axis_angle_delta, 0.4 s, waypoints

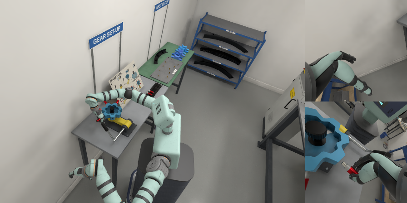R 548 -166 131, 20 -16 -97, -82 51 -26, 13, tips 13 29 104, 19 54 105, 4 54 105. L 478 333 245, 0 0 -100, -100 0 0, 81, tips 13 10 103, 18 -89 104, 3 -89 105. Base. Camera 198 738 1301, -2 -72 -69, -98 -12 15

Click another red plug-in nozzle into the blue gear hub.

right position: -0.1 -0.3 -0.1; rotation: -0.05 0.06 -1.00 1.3; gripper: 0.0; thumb: 0.1 2.1 -0.9; index: -0.1 -1.1 -0.3; middle: 0.0 -1.1 -0.4
left position: 0.0 0.0 0.0
